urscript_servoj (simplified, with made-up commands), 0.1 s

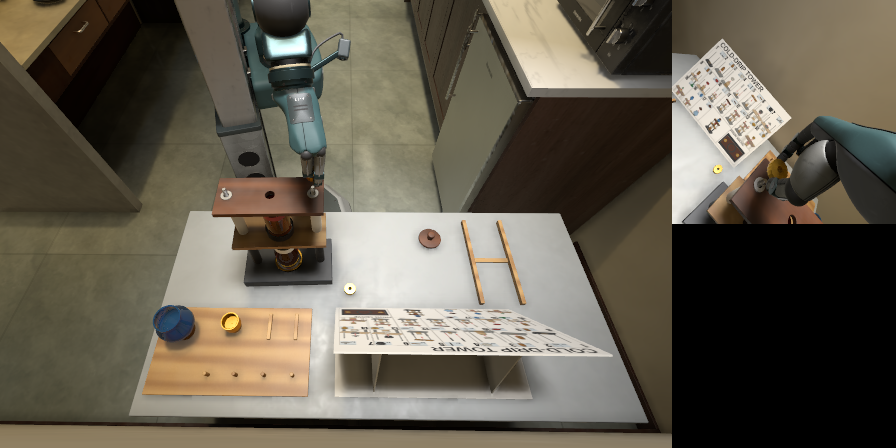R joints 94 2 122 20 0, 41 -478 367, 1 0 -100, -8 -100 0, 12, tips 14 28 124, 17 65 125, 7 45 62. Torso joints 637. Base. Camera -9 -842 787, 12 52 -85, 97 -24 -1
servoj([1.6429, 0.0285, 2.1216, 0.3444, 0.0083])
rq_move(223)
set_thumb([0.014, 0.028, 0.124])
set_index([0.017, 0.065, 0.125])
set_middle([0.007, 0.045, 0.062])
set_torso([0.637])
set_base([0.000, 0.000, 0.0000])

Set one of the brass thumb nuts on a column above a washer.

servoj([1.6508, 0.0277, 2.1219, 0.3406, 0.0019])
rq_move(255)
set_thumb([0.016, 0.046, 0.118])
set_index([0.019, 0.047, 0.118])
